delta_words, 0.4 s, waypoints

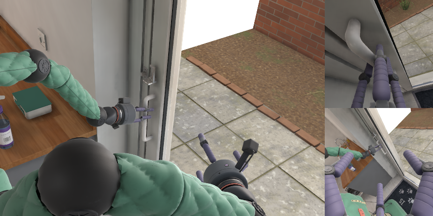R 159 625 662, -11 24 97, 99 -3 12, 102. L 8 958 1242, 77 30 56, 59 0 -81, 27. Camera 2041, 4 60 80, 100 -7 0

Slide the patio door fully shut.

R near 1 tipaway 0 L left 9 up 1 away 10 ccw 1 close 27
